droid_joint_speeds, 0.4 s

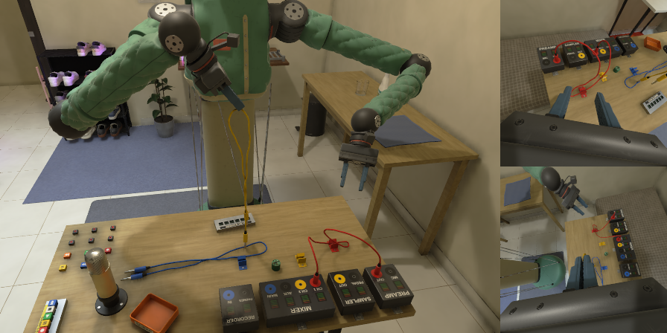R joints 65 35 -44 110 -84 93 -26, 724 -57 487, -4 59 -81, 100 6 0, 3. L joints 46 67 -63 122 -132 45 31, 730 289 202, 61 -36 -70, -50 -87 0, 44. Torso joints 777. Base. Camera 1482 -157 817, -82 14 -56, 17 99 1

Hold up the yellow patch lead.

[0.10, 0.01, 0.00, 0.06, -0.11, -0.04, 0.40, 1.00, 0.00, 0.00, 0.00, 0.00, 0.00, 0.00, 0.00, 0.60, 0.000, 0.000, 0.000, 0.000]
